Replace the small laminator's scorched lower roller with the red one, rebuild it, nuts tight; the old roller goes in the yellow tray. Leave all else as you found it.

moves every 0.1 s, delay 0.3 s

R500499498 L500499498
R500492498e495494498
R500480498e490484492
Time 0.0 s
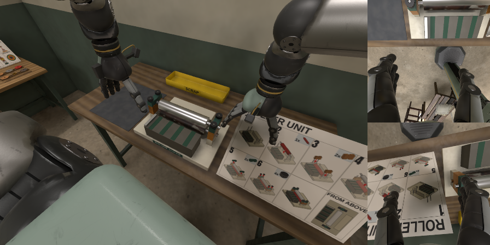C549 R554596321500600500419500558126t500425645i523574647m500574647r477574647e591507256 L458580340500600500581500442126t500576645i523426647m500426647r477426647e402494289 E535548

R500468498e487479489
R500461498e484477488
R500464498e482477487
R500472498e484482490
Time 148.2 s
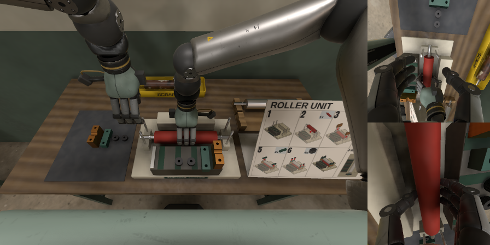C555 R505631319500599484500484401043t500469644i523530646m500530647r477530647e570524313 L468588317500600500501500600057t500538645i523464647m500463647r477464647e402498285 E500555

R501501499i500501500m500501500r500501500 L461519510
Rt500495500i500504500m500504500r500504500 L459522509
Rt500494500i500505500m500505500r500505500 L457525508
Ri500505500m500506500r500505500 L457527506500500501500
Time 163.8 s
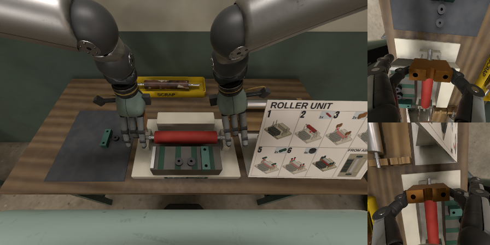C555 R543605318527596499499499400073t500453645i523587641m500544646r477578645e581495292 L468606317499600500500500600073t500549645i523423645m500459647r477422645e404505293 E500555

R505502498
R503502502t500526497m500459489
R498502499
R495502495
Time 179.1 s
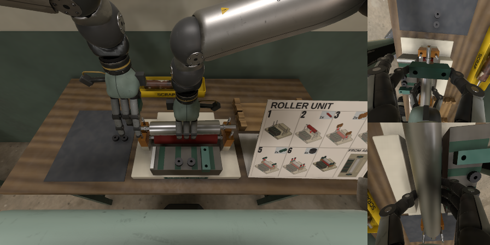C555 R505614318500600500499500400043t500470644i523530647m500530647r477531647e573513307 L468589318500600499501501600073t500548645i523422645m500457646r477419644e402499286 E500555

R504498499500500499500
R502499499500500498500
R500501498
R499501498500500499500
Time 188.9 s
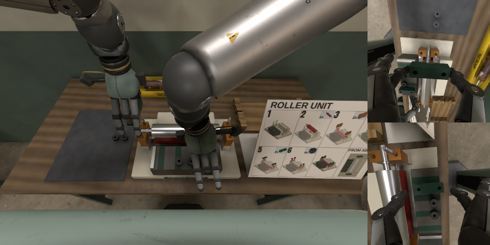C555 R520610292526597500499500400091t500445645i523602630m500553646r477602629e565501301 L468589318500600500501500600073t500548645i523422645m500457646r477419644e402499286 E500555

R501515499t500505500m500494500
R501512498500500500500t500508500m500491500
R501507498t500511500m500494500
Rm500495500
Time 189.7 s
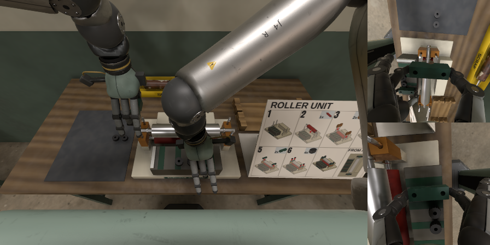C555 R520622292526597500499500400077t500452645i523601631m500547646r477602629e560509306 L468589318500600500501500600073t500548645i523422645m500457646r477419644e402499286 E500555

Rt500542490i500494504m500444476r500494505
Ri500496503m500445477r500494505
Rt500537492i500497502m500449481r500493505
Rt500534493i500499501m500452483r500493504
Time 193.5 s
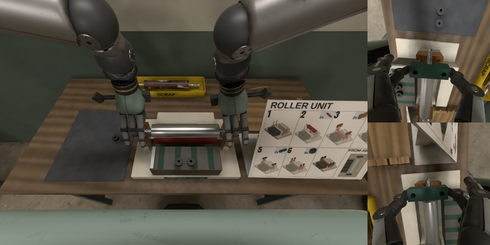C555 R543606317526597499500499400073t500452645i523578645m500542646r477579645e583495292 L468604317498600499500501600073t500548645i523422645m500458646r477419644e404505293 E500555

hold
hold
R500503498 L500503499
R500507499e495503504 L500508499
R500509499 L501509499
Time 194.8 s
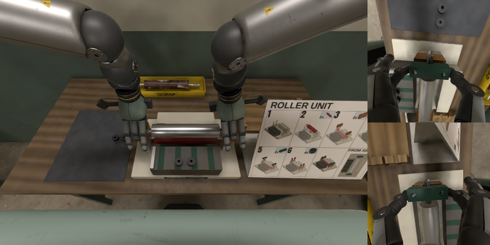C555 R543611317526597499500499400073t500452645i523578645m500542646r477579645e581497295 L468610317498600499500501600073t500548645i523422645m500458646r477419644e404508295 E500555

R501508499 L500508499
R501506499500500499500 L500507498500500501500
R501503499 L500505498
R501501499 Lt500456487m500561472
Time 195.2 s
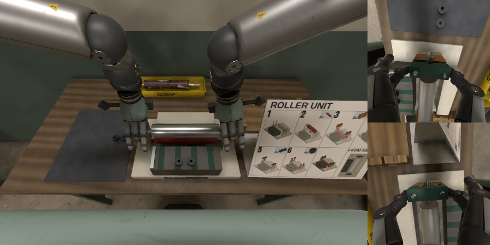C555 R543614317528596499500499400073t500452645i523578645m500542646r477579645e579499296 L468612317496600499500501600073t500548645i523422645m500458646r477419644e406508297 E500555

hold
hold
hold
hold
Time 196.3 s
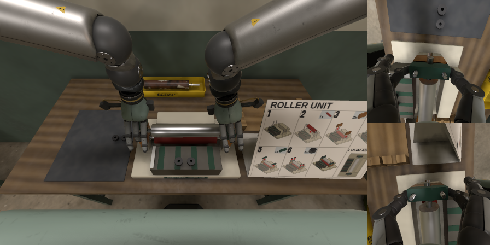C555 R543615318529596499500499400073t500452645i523578645m500542646r477579645e578500298 L468612318494600499501501600072t500548645i523422645m500458646r477419644e408508298 E500555

hold
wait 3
L498501498500500501500
L498499498500500502500
L498502499
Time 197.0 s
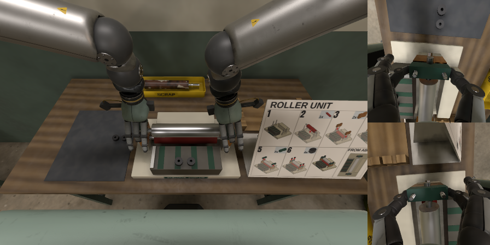C555 R543615318529596499500499400073t500452645i523578645m500542646r477579645e578500298 L468613318494600499501501600072t500548645i523422645m500458646r477419644e408509298 E500555

L498505499
L498505498
hold
hold
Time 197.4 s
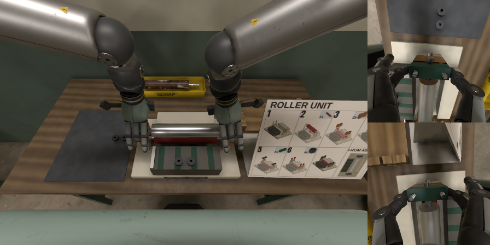C555 R543615318529596499500500400073t500452645i523578645m500542646r477579645e578500298 L467612318493600499501501600072t500548645i523422645m500458646r477419644e408508298 E500555

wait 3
Rt500524497m500465492 L498502498500500499500
Rt500499500m500500501 L499499498500500498500
L500497499499500497500
Rt500499500m500499500 L501495499500500497500
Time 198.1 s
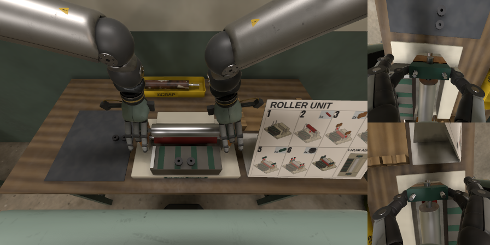C555 R543615318529596499500499400073t500452645i523578645m500542646r477579645e578500298 L468613318493600500501500600072t500548645i523422645m500458646r477419644e408508298 E500555

Rm500499499 L501494498500500498500e496497496
Rt500499500m500500499 Le499497498
Rt500495501i500502499m500503500r500502499
R499498499501500501500t500492500i500512494m500508500r500512493
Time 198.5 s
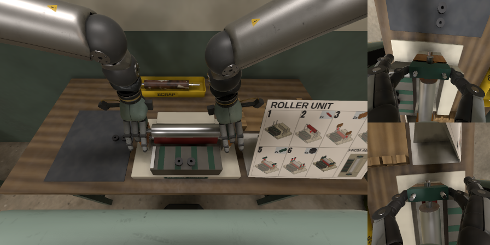C555 R544615317529596499500499400078t500450645i523578645m500545647r477579645e578500297 L468611317498600499501501600072t500548645i523422645m500458646r477419644e405509296 E500555

R489496499501500505500t500492500i500517491m500509500r500517489
R479494500501500510500t500496500i500516490m500506500r500517489
R471495500500500513500i500512491m500502500r500513491
R468498500500500513500t500501500i500505496r500508494e508505502
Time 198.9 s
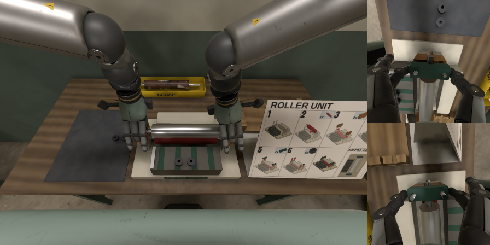C555 R543615317528596500500500400087t500445645i523584642m500550647r477585642e579500297 L468611317498600499501501600072t500548645i523422645m500458646r477419644e405508296 E500555

R466502499500500512500t500502500r500504496
R468506499500500511500t500503499
R477511499500500508500t500503499i500504497r500502498
R486513499501500505500i500504496r500504496
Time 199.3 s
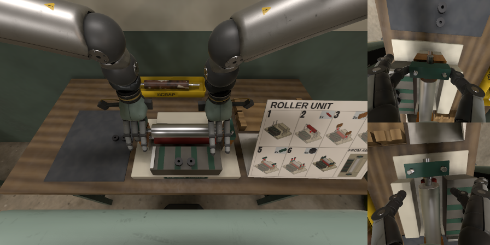C555 R529614318510599500499500400094t500442646i523596635m500554647r477601631e583501297 L468611317498600499501501600072t500548645i523422645m500458646r477419644e405508296 E500555

R494508498t500501500r500504496
Ri500504496r500504496
R500500498i500502498
Rr500504496
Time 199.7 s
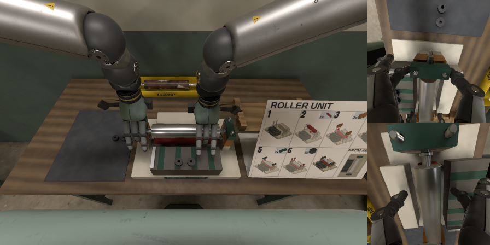C555 R520619318501600500499500400091t500445645i523599632m500554647r477600632e582506301 L468611317498600499501501600072t500548645i523422645m500458646r477419644e405508296 E500555

Rt500501500i500504496m500498500r500503497
Rt500505500m500495500
Rt500508500m500491500
Rt500511500m500489500
Rt500509500m500489500r500504496
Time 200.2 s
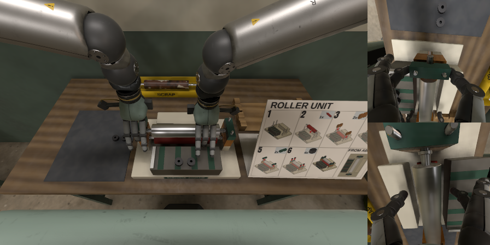C555 R520619318500600500499500400090t500445645i523598634m500553647r477599633e582506301 L468611317498600499501501600072t500548645i523422645m500458646r477419644e405508296 E500555

Rt500507500m500488500
Rt500505500m500488500
Rt500506500m500488500
Rt500507500m500488500
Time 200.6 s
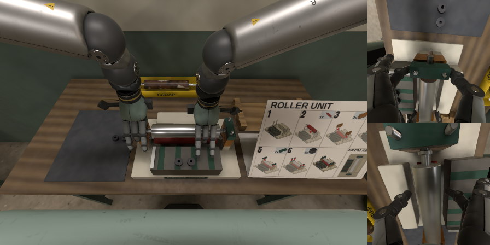C555 R520619318500600500499500400069t500455645i523598633m500541647r477598633e582506301 L468611317498600499501501600072t500548645i523422645m500458646r477419644e405508296 E500555

Rt500510500m500498500
Rt500511500m500501500
Rt500512500
Rt500502499m500492498r500504496
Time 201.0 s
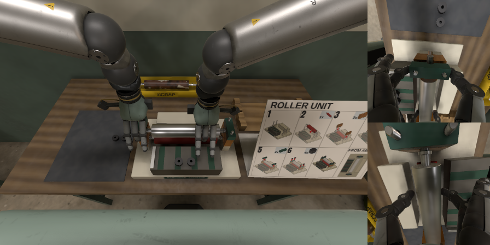C555 R520619318500600500499500400052t500461645i523598633m500531647r477598633e582506301 L468611317498600499501501600072t500548645i523422645m500458646r477419644e405508296 E500555

Rt500515495i500503498m500468489r500502498
Rt500529488i500499500m500449474r500499501
Rt500537483i500496503m500444465r500496503
Rt500537483i500494505m500446466r500495504
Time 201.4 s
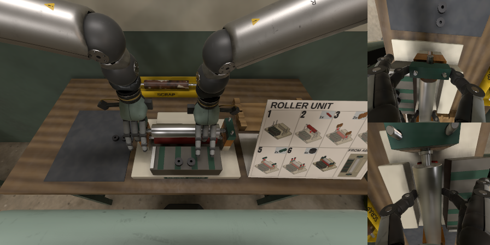C555 R520619318500600500499500400046t500468645i523598633m500532647r477598633e582506301 L468611317498600499501501600072t500548645i523422645m500458646r477419644e405508296 E500555

Rt500539482i500493505m500444465r500495504
Rt500538482i500493505r500495504
Ri500494504
Ri500494504
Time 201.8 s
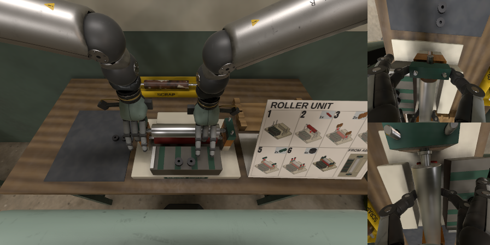C555 R520619318500600500499500400042t500469644i523595636m500529646r477594637e582506301 L468611317498600499501501600072t500548645i523422645m500458646r477419644e405508296 E500555

hold
hold
hold
hold
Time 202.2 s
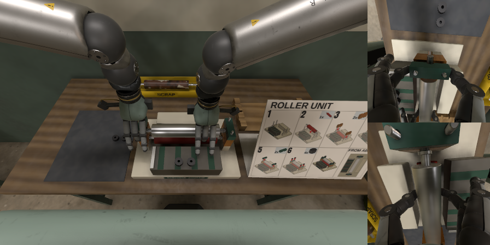C555 R520619318500600500499500400042t500470644i523587641m500529646r477588641e582506301 L468611317498600499501501600072t500548645i523422645m500458646r477419644e405508296 E500555

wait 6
R501498499
R502498499
R503498499
hold
R503498499
hold
L500501499500500502500
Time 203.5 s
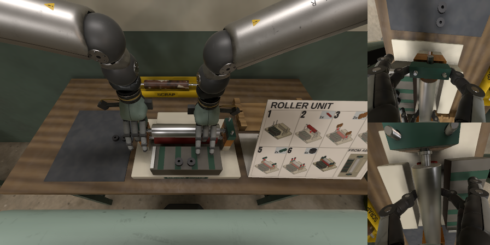C555 R520619318500600500499500400042t500470644i523585643m500529646r477588641e583506301 L468611317498600499501501600072t500548645i523422645m500458646r477419644e405508296 E500555

L500503499500500503500
L501505498
L500506498
hold
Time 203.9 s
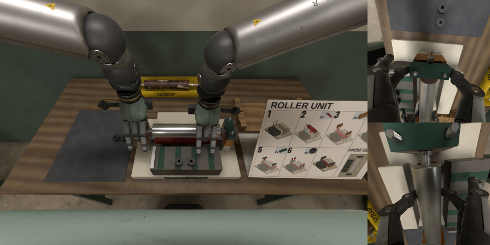C555 R521619318500600501499501400042t500470644i523585643m500529646r477588641e583506301 L468612317497600499501501600072t500548645i523422645m500458646r477419644e406508296 E500555

hold
L500500498
hold
hold
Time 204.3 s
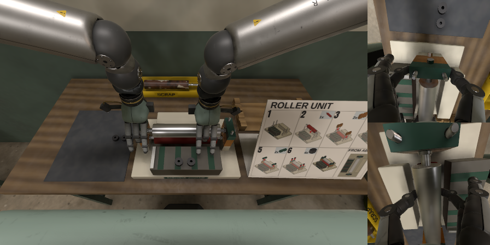C555 R521619318500600501499501400042t500470644i523585643m500529646r477588641e583506301 L468614317496600499501501600072t500548645i523422645m500458646r477419644e407509298 E500555

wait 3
Rt500520494m500467488r500501500 Lt500476497m500535493
Rt500499500m500499500 Lt500501500m500500501
Rm500500501
Rm500500499 L500501499m500499500
Rt500500499m500499500 Lt500499500
Rt500499500m500500499 Lt500500501m500500499
Rt500496500i500501499m500504500 Lt500504501i500498499m500496500r500499499
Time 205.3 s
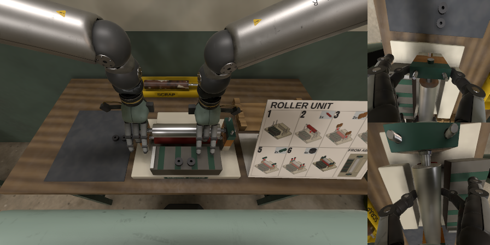C555 R521619318500600501499501400046t500468644i523585643m500531647r477588641e583506301 L468614317496600499501501600077t500551645i523422645m500456647r477419644e407509298 E500555

Rt500491500i500509494m500508499r500507495 Lt500507501i500488494m500491500r500489493
Rt500490501i500510493m500509500r500511492 Lt500508500i500486492m500491500r500487492
Rt500494501i500511492m500505500r500511492 Lt500504500i500486492m500494500r500487491
Ri500510492r500508493 Lt500501499i500487491m500498500r500488491
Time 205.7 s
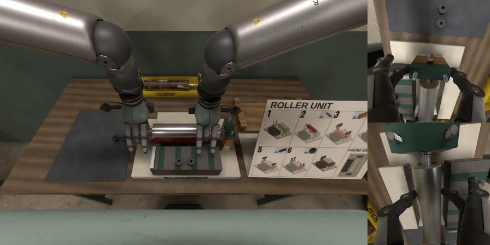C555 R521619318500600501499501400051t500465644i523585642m500534647r477588640e583506301 L468614317495600499501501600081t500553645i523421645m500454647r477418644e407510298 E500555

Ri500508493r500505496 Lt500499499i500489492r500491493
Ri500506495r500503497 Lt500498499i500492493
Lt500497500r500497497
Rr500504497
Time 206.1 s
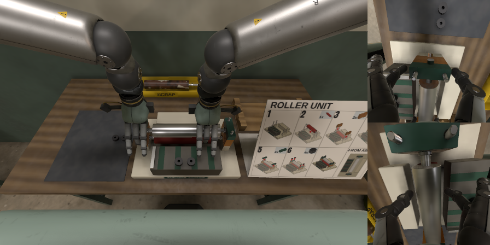C555 R521619318500600501499501400065t500458645i523598633m500540646r477599632e583506301 L468614317495600499501501600094t500558645i523404635m500447647r477402633e407510298 E500555

R500499499 Li500498499r500499499
Lt500499500
Rr500501499 Lr500497498
Lr500497497
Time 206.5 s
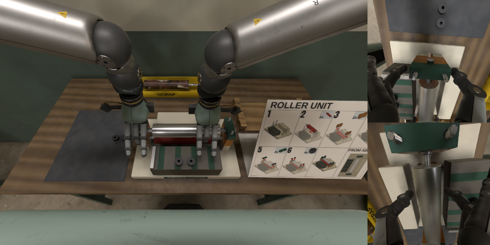C555 R521619318500600501499501400065t500458645i523602629m500540646r477601631e583506301 L468614317495600499501501600091t500556645i523398629m500447647r477400632e407510298 E500555

L501498499r500498498
hold
R500498499
L500497499
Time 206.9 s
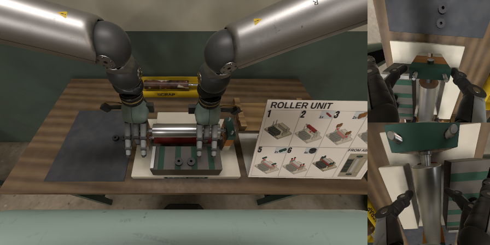C555 R521619318500600501499501400065t500458645i523602629m500540646r477603629e583506301 L468614317495600499501501600091t500555645i523397629m500447647r477398630e407510298 E500555

L500493499
R501498499 L500487499
R501495498 L500481498
R500489498 L498477499
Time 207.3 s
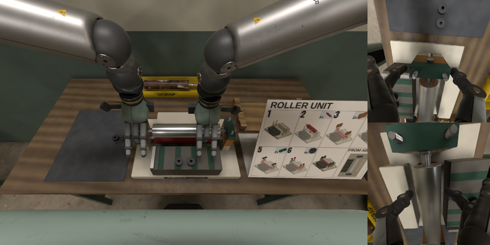C555 R521619318500600501499501400065t500458645i523602629m500540646r477602629e583506301 L468613317495600499501501600091t500555645i523397629m500447647r477397629e407509298 E500555

R500484498 L495477500e496487488
R500481498 L490479502
R499479496e502488490 L482486504500500499500
R496481491e500488491 L474494507
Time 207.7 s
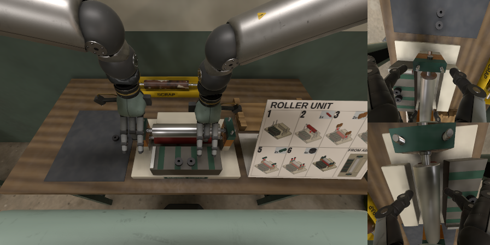C555 R521616318500600500499500400065t500458645i523602629m500540646r477602629e583505300 L467605317496600499501501600091t500555645i523397629m500447647r477397629e405506294 E500555

R493486484e498491494 L467501508501500499500
R491493477e496494497 L463509508501500498500
R488500469 L464517508
R486504465 L471525507500500499500
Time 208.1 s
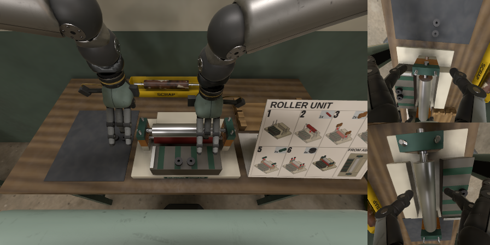C555 R520608316500600501499501400065t500458645i523602629m500540646r477602629e584500296 L458600320497600499501501600091t500555645i523397629m500447647r477397629e399504288 E500555

R485507462 L479533505
R486508464 L487539503
R489507470e482499504 L493541500501500500500
R493504478 L498537499e494527511
